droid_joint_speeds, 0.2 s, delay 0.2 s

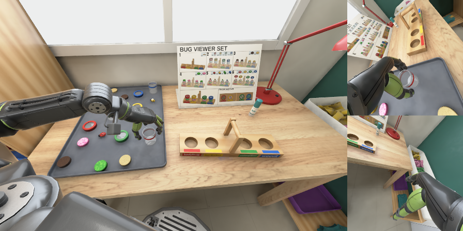R joints -36 58 99 132 94 -115 16, 194 -467 919, 0 0 -100, 99 -14 0, 96, tips 15 -12 123, 21 106 124, 4 106 125, -13 107 122, -28 104 102. L joints 69 83 -65 138 84 -58 11, 344 219 795, 1 0 -100, -70 71 -1, 61, tips 15 -9 124, 24 -85 126, 6 -85 125, -10 -41 66, -21 -39 60. Torso joints 220. Base. Head 20 45. Camera 95 27 1192, 67 24 -70, 34 -94 0

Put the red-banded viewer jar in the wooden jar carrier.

[0.00, 0.00, 0.00, 0.00, 0.00, 0.00, 0.00, 0.00, 0.000, 0.000, 0.000, 0.000, 0.000, 0.000, 0.000, 0.000, 0.000, 0.000, 0.000, 0.000, 0.000, 0.000, 0.000, 0.00, 0.00, 0.00, 0.00, 0.00, 0.00, 0.00, 0.52, 0.001, -0.015, 0.000, 0.000, 0.022, 0.000, 0.000, 0.021, 0.000, 0.000, 0.000, 0.000, 0.000, 0.000, 0.000, 0.000, 0.000, 0.000, 0.00, 0.00, 0.00]
